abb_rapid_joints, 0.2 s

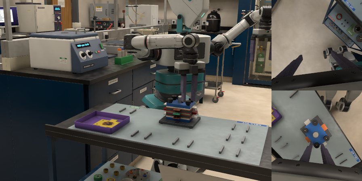R joints 108 39 -100 77 -77 95 -138, 541 -253 135, 0 0 -100, 7 100 0, 36. L joints -1 124 25 110 130 -96 30, 336 355 256, 0 0 -100, 0 -100 0, 128. Torso joints 263. Base. Camera 1742 -1033 521, -89 39 -24, 40 92 1
T_ROB_R: MoveAbsJ [108.0,38.8,-99.6,77.2,-76.9,94.8,-138.1], vmax, fine, tool0;
T_ROB_R: g_MoveTo 36.2;
T_ROB_L: MoveAbsJ [-1.3,124.2,24.6,110.1,130.0,-96.3,30.5], vmax, fine, tool0;
T_ROB_L: g_MoveTo 128.0;
Set_torso [263.2];
Set_base [0.0,0.0,0.0];

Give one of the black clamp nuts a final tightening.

T_ROB_R: MoveAbsJ [107.1,39.2,-99.8,77.8,-77.4,93.7,-137.9], vmax, fine, tool0;
Set_base [-0.1,0.0,0.0];
